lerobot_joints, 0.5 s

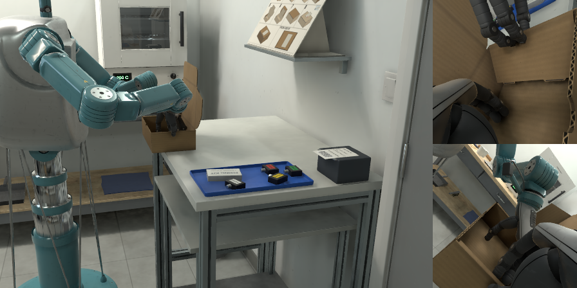R joints 51 53 -55 99 108 -60 -68, 438 -164 995, 11 26 -96, -5 97 25, 9, tips 17 29 122, 21 51 123, 4 55 123. L joints 43 11 -59 101 23 -77 29, 443 -39 937, 0 0 -100, -81 59 0, 66, tips 14 -6 124, 21 -87 125, 4 -87 125. Torso joints 384. Base. Camera 227 -1705 1442, 22 93 -30, 97 -23 1
{"right_j1.pos": 50.7, "right_j2.pos": 52.5, "right_j3.pos": -54.7, "right_j4.pos": 99.0, "right_j5.pos": 108.0, "right_j6.pos": -59.8, "right_j7.pos": -67.7, "right_grip.pos": 9, "right_thumb_x.pos": 16.6, "right_thumb_y.pos": 29.2, "right_thumb_z.pos": 122.5, "right_index_x.pos": 20.8, "right_index_y.pos": 51.4, "right_index_z.pos": 122.9, "right_middle_x.pos": 4.3, "right_middle_y.pos": 54.7, "right_middle_z.pos": 122.8, "left_j1.pos": 42.8, "left_j2.pos": 11.4, "left_j3.pos": -59.3, "left_j4.pos": 101.3, "left_j5.pos": 22.7, "left_j6.pos": -76.8, "left_j7.pos": 29.2, "left_grip.pos": 68, "left_thumb_x.pos": 14.0, "left_thumb_y.pos": -6.0, "left_thumb_z.pos": 124.1, "left_index_x.pos": 20.6, "left_index_y.pos": -86.7, "left_index_z.pos": 125.2, "left_middle_x.pos": 3.8, "left_middle_y.pos": -86.7, "left_middle_z.pos": 124.6, "t1.pos": 384.0, "forward.pos": 0.0, "left.pos": 0.0, "turn_left.pos": 0.0}

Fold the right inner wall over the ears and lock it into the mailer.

{"right_j1.pos": 47.8, "right_j2.pos": 55.5, "right_j3.pos": -62.1, "right_j4.pos": 110.2, "right_j5.pos": 80.4, "right_j6.pos": -43.6, "right_j7.pos": -59.5, "right_grip.pos": 18, "right_thumb_x.pos": 16.2, "right_thumb_y.pos": 23.6, "right_thumb_z.pos": 124.3, "right_index_x.pos": 21.1, "right_index_y.pos": 54.0, "right_index_z.pos": 124.7, "right_middle_x.pos": 4.3, "right_middle_y.pos": 59.4, "right_middle_z.pos": 124.9, "left_j1.pos": 42.0, "left_j2.pos": 11.6, "left_j3.pos": -59.8, "left_j4.pos": 100.6, "left_j5.pos": 22.0, "left_j6.pos": -75.6, "left_j7.pos": 29.2, "left_grip.pos": 67, "left_thumb_x.pos": 15.4, "left_thumb_y.pos": -7.7, "left_thumb_z.pos": 124.2, "left_index_x.pos": 21.0, "left_index_y.pos": -86.8, "left_index_z.pos": 125.3, "left_middle_x.pos": 3.9, "left_middle_y.pos": -86.1, "left_middle_z.pos": 125.3, "t1.pos": 382.0, "forward.pos": 0.1, "left.pos": 0.1, "turn_left.pos": 0.0}
